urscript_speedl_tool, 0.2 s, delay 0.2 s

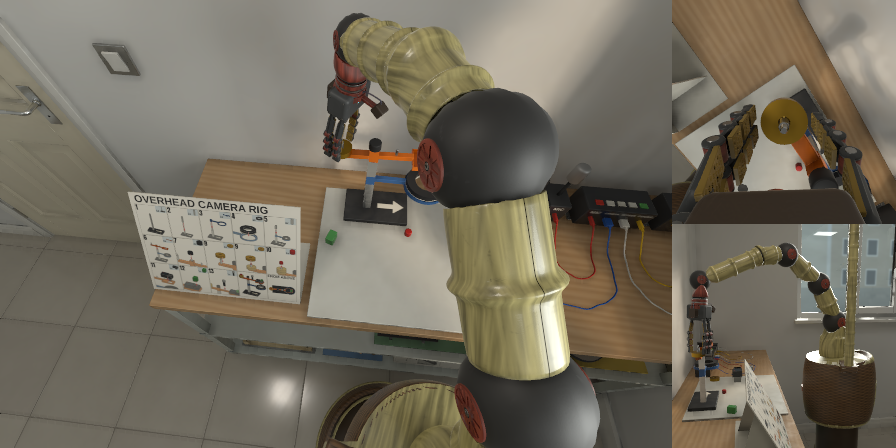R 16 615 607, -8 99 7, 59 -1 81, 65. Camera 1729, 0 86 51, 100 0 0

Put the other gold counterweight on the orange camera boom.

speedl(in_tool([0.000, 0.002, -0.027, 0.00, 0.00, 0.00]), a=5)
rq_move(115)
